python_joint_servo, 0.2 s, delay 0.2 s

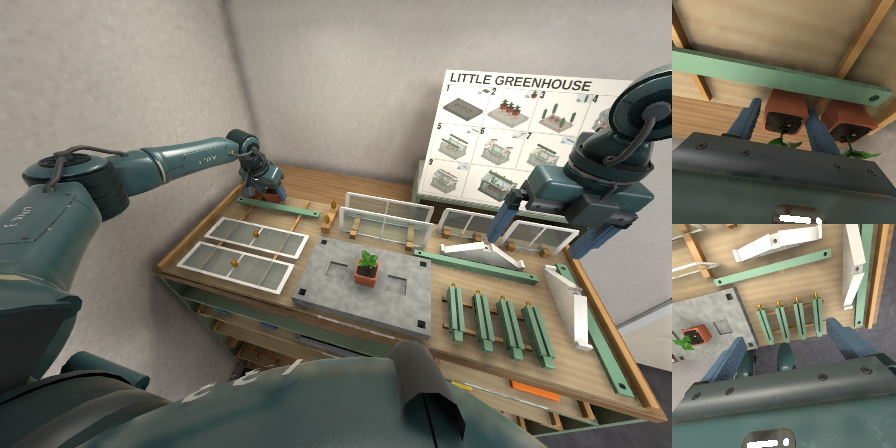R joints 105 51 -94 107 -79 94 -123, 437 -216 209, 1 0 -100, 0 -100 0, 110. L joints 80 47 -92 62 -97 59 14, 633 378 41, 34 -2 -94, 6 100 0, 60. Torso joints 411. Base. Camera 108 22 493, 69 20 -70, 27 -96 0
right.servo_j([1.836, 0.885, -1.644, 1.876, -1.377, 1.639, -2.149])
right.gripper.move(0.110)
left.servo_j([1.392, 0.821, -1.599, 1.088, -1.689, 1.030, 0.242])
left.gripper.move(0.060)
torso.move(0.411)
base.move(0.000, 0.000, 0.000)

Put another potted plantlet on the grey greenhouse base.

left.gripper.move(0.037)
